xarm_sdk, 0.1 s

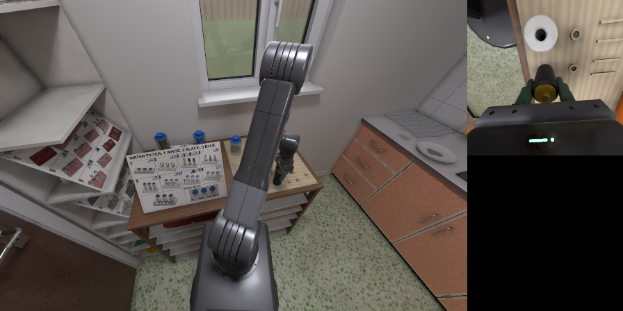R 434 -228 96, 0 0 -100, 97 25 0, 46. Base. Camera -87 1 777, 69 2 -72, 2 -100 0
arm.set_servo_cartesian([434.4, -227.9, 96.1, 180.0, 0.0, 104.4])
arm.set_gripper_position(353)
base.move(0.0, 0.0, 0.0)

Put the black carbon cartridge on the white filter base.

arm.set_servo_cartesian([434.3, -227.7, 115.4, 180.0, 0.0, 104.4])
arm.set_gripper_position(275)
